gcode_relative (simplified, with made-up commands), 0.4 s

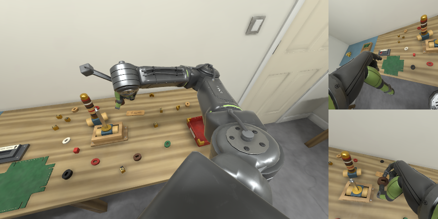R 472 -218 212, 28 25 -92, 66 -75 0, 15, tips 17 24 107, 19 62 108, 6 45 63, -10 42 56, -22 42 51. L 427 175 321, 0 0 -100, -100 0 0, 72, tips 15 12 123, 15 -106 124, 6 -44 74, -10 -40 66, -21 -39 59. Base. Head -48 45. Camera 77 -60 555, 47 -52 -71, -74 -68 0

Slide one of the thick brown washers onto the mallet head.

T1 G91 G1 X18.0 Y48.9 Z4.9 A0.1 B-0.1 C2.7 S0.0
T2 G91 G1 X-0.1 Y0.7 Z-0.1 A0.0 B0.0 C0.0 S71.5
